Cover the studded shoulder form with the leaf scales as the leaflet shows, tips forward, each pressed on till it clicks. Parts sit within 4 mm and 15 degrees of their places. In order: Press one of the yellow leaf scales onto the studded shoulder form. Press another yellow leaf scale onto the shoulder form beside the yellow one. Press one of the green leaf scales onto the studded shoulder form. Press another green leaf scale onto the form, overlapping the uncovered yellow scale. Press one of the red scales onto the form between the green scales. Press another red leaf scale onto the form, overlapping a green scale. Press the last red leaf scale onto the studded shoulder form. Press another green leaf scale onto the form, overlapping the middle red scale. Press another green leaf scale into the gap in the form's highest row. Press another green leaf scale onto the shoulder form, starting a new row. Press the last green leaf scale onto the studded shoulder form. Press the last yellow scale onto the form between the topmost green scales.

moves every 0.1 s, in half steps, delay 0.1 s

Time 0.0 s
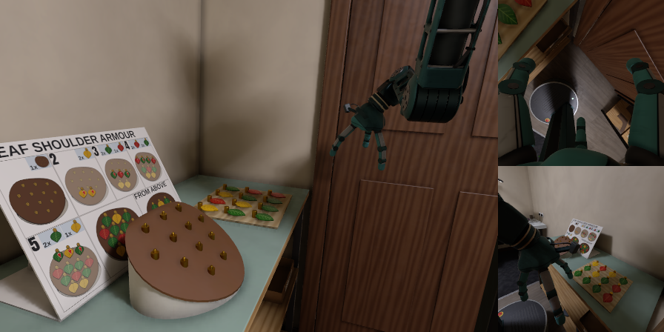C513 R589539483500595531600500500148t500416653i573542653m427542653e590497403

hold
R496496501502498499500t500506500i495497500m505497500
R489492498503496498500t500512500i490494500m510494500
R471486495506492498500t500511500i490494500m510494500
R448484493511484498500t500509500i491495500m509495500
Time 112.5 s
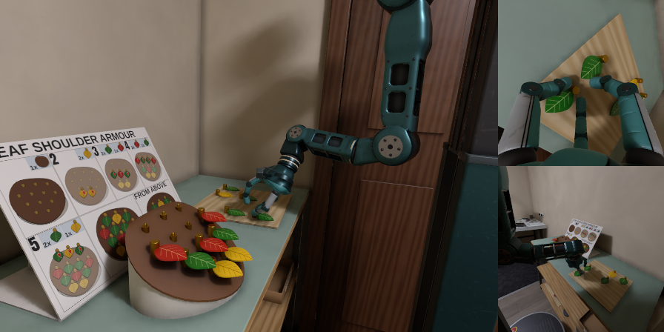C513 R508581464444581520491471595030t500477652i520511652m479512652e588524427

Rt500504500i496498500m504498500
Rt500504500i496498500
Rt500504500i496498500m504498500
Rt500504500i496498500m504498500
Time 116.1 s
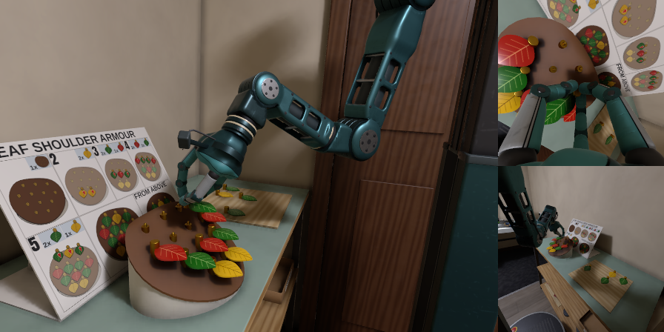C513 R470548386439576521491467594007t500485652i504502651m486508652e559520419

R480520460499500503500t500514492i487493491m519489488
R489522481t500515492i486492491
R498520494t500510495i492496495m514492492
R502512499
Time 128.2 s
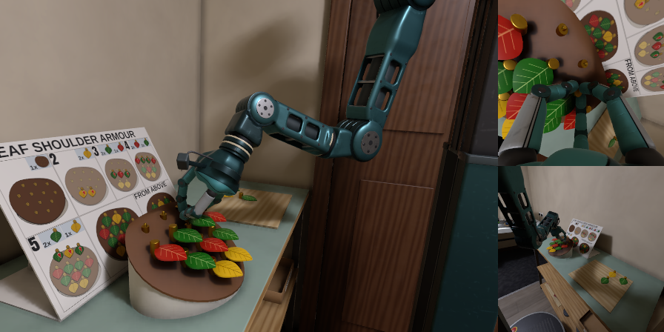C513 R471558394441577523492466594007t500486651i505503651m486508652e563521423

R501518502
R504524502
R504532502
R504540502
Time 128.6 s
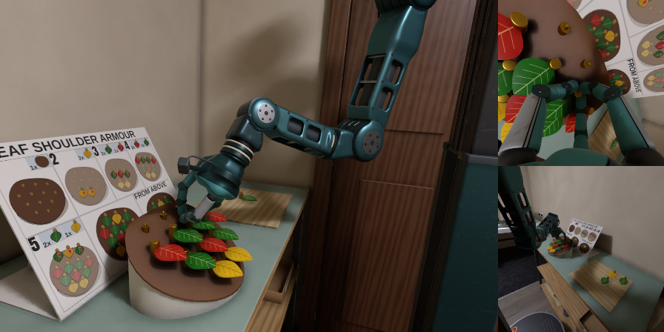C513 R471559394439576523493466594007t500487651i505503651m486508651e564521423

R505540504t500513493i482490487m519489489
R505536504
R502524503
R501512502
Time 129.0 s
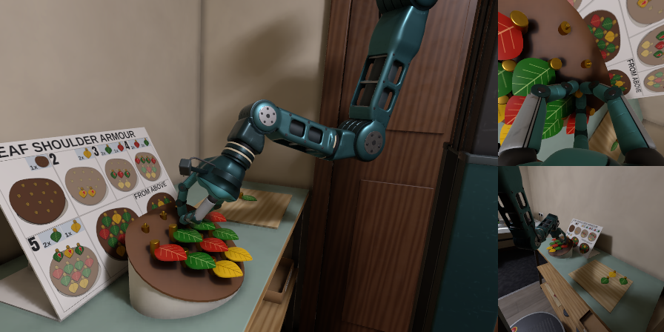C513 R471560394439576523492466594007t500487651i505503651m486508651e564521423

R501502502
R501496502
R501496502
hold
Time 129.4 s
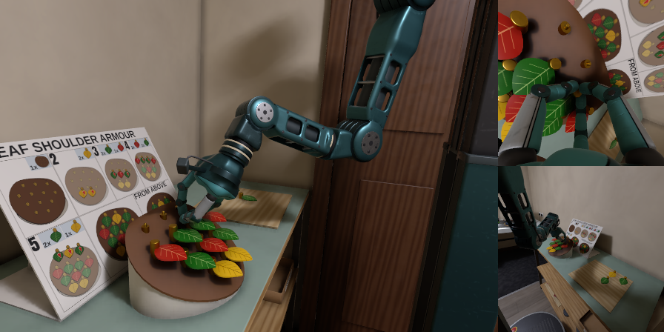C513 R471559394441577523492466594007t500486651i504502650m486508651e563521423

Rt500514493i484491489
hold
Rt500511495i488493492m515491492
Rt500504498i496498497m505497497
R501500502t500499500i501500500m499500500
Ri501501500
R501498502t500499500i502501500m499501500
R501488502t500498500m498501500
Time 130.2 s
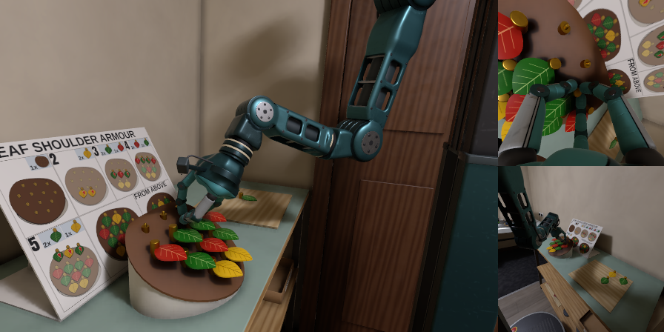C513 R471559394441577523492466594011t500484652i506503651m484509652e563521423

R499478503t500495500i507504500m495503500
R501466512t500487499i516509501m490506500
R505462525t500487500i517510501
R513468550t500493500
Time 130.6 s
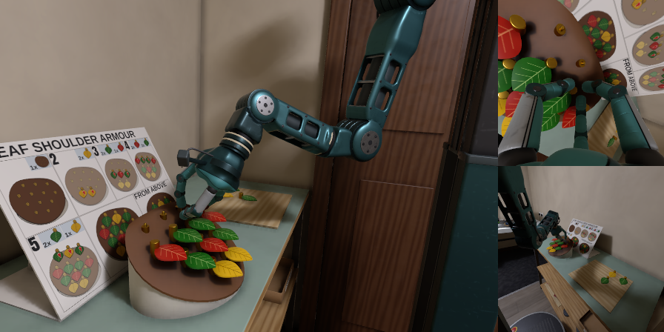C513 R471554396441577523492466594030t500474652i516509651m478513652e563521424

R517478573t500499501i507504501m498501501
R522490594499500498500
R524498605
R525506609
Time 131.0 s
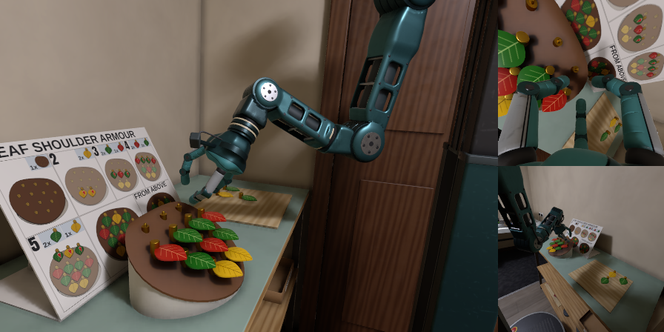C513 R476550415441578522491467594042t500471653i525515652m474515653e569523429

R524510608500502500500
R524514608
R524516608
R524518608500502500500
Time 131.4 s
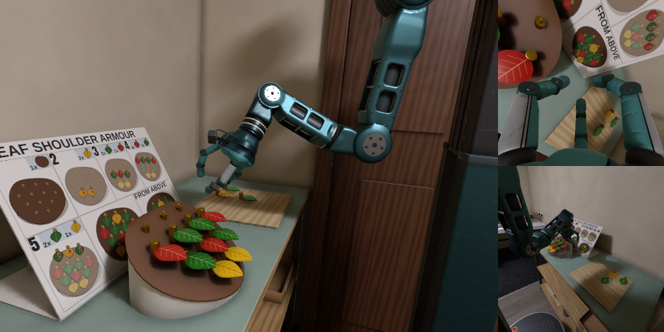C513 R480552434441578522492467594042t500471653i525515652m474515653e575524433

R524520608
R524520608
R523520606
R524522608499500498500
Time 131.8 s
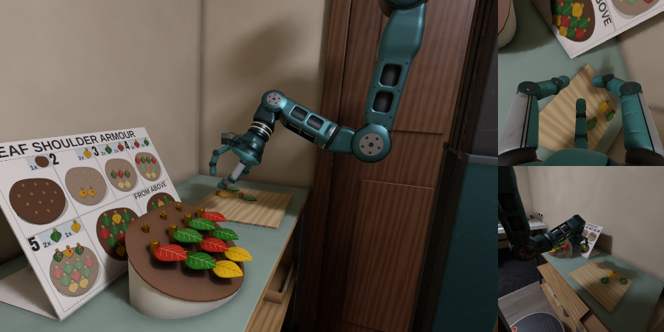C513 R485556456441578521492468594042t500471653i525515652m474515653e575523435

R524524608
R524526608
R523528606
R523530606
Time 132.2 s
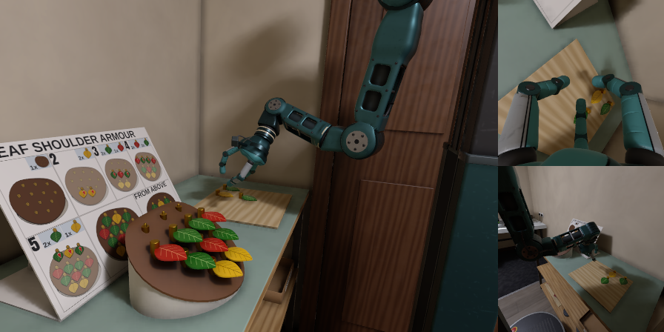C513 R490561478441578520491469595042t500471653i525515652m474515653e571522442

R523532603
R522536594499502498500
R519538584
R513540564
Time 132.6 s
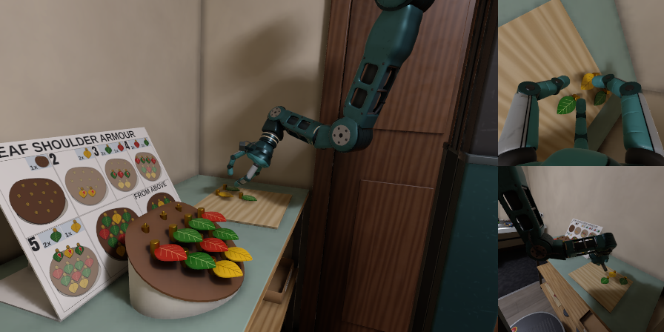C513 R494568499442579520492470595042t500471653i525515652m474515653e567520453

R509540545
R506532523
R503522508
R500510500
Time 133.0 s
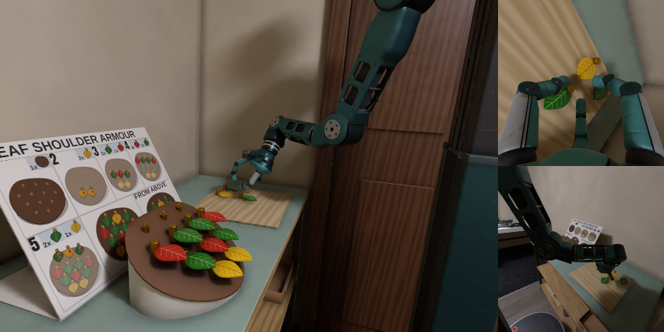C513 R496576507442579520492470595042t500471653i525515652m474515653e565518458

R499504498
hold
hold
hold
hold
